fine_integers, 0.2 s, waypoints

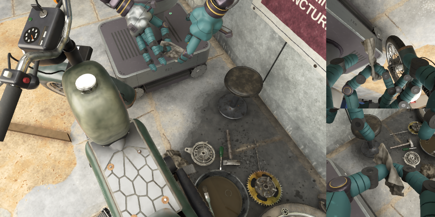R 46 388 563, -59 49 -64, 64 77 0, 0, tips 0 3 221, 37 149 218, 0 29 231, -37 149 218. L 2 474 592, 31 -25 -92, 63 78 0, 101, tips 0 66 232, 37 -164 206, 0 -64 235, -37 -164 206. Camera 367 1139 1347, -17 -47 -86, -92 39 -3
4573,38820,56306,-7826,-21562,-3630,0,0,274,22077,3685,14907,21784,0,2870,23107,-3685,14901,21785,184,47442,59198,9147,25910,-1950,10144,0,6561,23189,3685,-16440,20632,0,-6413,23486,-3685,-16442,20630

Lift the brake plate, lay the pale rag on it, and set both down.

4586,38846,56272,-7840,-21572,-3629,0,0,977,21684,3685,14850,21810,0,1603,22706,-3685,14892,21799,-629,51129,57128,7806,26676,-1852,13362,0,8461,23189,3685,-16443,20628,0,-8213,23486,-3685,-16444,20627
